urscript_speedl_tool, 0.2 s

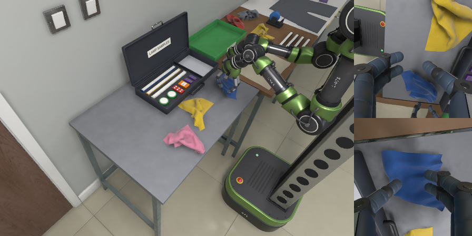R 367 885 1108, 0 100 0, 77 -1 -63, 34, tips 0 -26 145, 12 25 146, -12 25 147. L 285 779 850, -1 100 0, -84 0 55, 29, tips 0 24 146, 12 -23 147, -12 -22 146. Base. Camera 1761, 4 77 63, 100 -5 0

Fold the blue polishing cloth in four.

speedl(in_tool([0.027, 0.097, 0.003, -0.04, -0.01, -0.06]), a=5) # right
rq_move(186) # right
set_thumb([0.000, 0.000, 0.000]) # right
set_index([0.000, 0.000, 0.000]) # right
set_middle([0.000, 0.000, 0.000]) # right
speedl(in_tool([0.000, 0.000, 0.000, 0.00, 0.00, 0.00]), a=5) # left
rq_move(197) # left
set_thumb([0.000, 0.000, 0.000]) # left
set_index([0.000, 0.000, 0.000]) # left
set_middle([0.000, 0.000, 0.000]) # left
set_base([0.000, 0.000, 0.00])
